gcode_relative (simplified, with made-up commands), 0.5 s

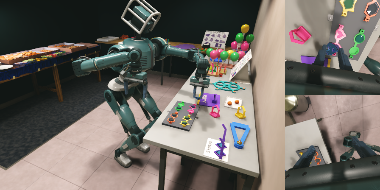R 356 -385 921, 0 -1 -100, -97 -25 0, 100. L 533 2 826, 0 0 -100, -97 -24 0, 31. Base. Camera 995 -1068 1349, -59 69 -42, 75 66 1

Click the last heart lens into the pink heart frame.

T2 G91 G1 X0.0 Y0.0 Z0.0 A0.0 B0.0 C0.0 S0.0
M100 (base) -5.0 6.2 1.2
